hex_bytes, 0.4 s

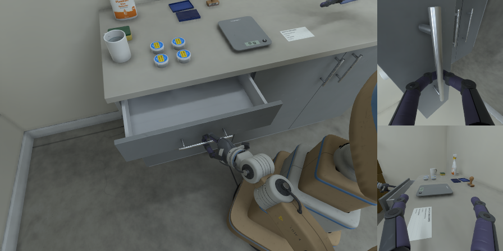R 511 421 900, -99 7 -14, -14 7 99, 126, tips 0 -74 146, 0 74 147. L 47 645 346, -53 56 64, 15 80 -58, 0, tips 0 6 145, 0 -4 144. Camera 1437, -2 84 54, 100 2 0

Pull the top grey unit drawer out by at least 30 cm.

8007FF8008008008000008008008008008008006DAA615097AF76B819FFF8007F27F7800800800
